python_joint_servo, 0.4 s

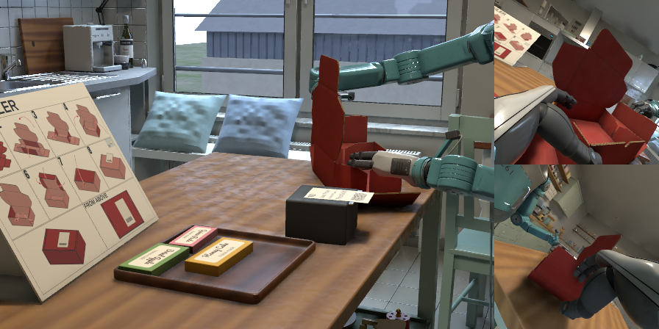R joints 67 52 -63 70 143 -72 -87, 520 -219 948, 0 56 -83, 7 83 55, 52, tips 15 13 124, 21 80 125, 4 80 125. L joints 8 13 -2 107 82 -50 10, 479 92 920, 3 -97 -24, -99 1 -15, 96, tips 16 10 122, 22 -105 124, 4 -106 125. Torso joints 285. Base. Camera 873 1628 1253, -6 -98 -21, -100 7 0
right.servo_j([1.167, 0.900, -1.107, 1.230, 2.500, -1.249, -1.511])
right.gripper.move(0.052)
right.move_thumb(0.015, 0.013, 0.124)
right.move_index(0.021, 0.080, 0.125)
right.move_middle(0.004, 0.080, 0.125)
left.servo_j([0.136, 0.225, -0.035, 1.862, 1.431, -0.872, 0.178])
left.gripper.move(0.096)
left.move_thumb(0.016, 0.010, 0.122)
left.move_index(0.022, -0.105, 0.124)
left.move_middle(0.004, -0.106, 0.125)
torso.move(0.285)
base.move(0.000, 0.000, 0.000)

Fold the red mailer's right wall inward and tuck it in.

right.servo_j([1.174, 0.866, -1.106, 1.333, 2.456, -1.145, -1.419])
right.gripper.move(0.053)
right.move_index(0.021, 0.081, 0.125)
right.move_middle(0.004, 0.081, 0.125)
left.servo_j([0.139, 0.226, -0.038, 1.839, 1.428, -0.882, 0.209])
left.move_thumb(0.015, 0.007, 0.123)
left.move_middle(-0.003, -0.103, 0.126)
